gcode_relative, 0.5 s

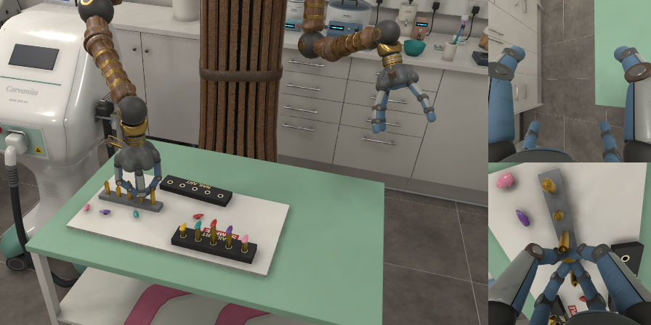R 653 -383 858, 0 0 -100, -17 99 0, 13, tips 0 -17 177, 14 -3 176, -2 16 177, -14 5 175. L 622 441 1079, 54 19 -82, 31 -95 -2, 195, tips 0 110 179, 110 0 179, 0 -110 179, -110 0 179. Base. Camera 1797 -211 1721, -83 11 -55, 10 99 4

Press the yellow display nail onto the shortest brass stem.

T1 G91 G1 X0.8 Y-0.5 Z8.9 A-0.2 B-0.2 C0.2 S0.5
T2 G91 G1 X1.5 Y-0.5 Z-0.7
